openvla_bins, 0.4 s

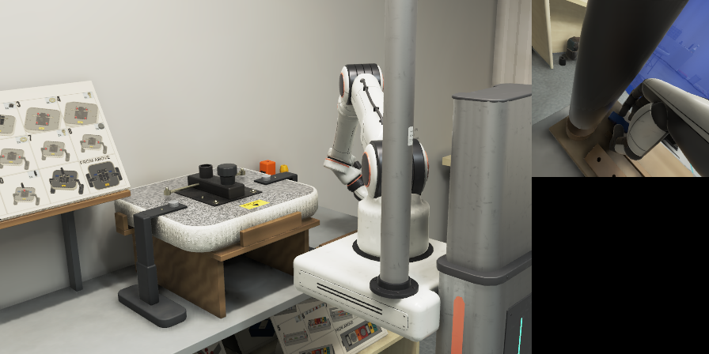R 388 191 1986, 12 93 36, 88 7 -47, 10, tips 24 43 154, 25 88 157, 9 62 105, -14 57 93, -31 55 84. Base. Camera 748, -3 -96 -27

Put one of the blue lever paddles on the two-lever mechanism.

128 128 128 128 128 128 0 129 132 126 130 124 125 128 128 124 128 128 125 128 128 125 128 128 128
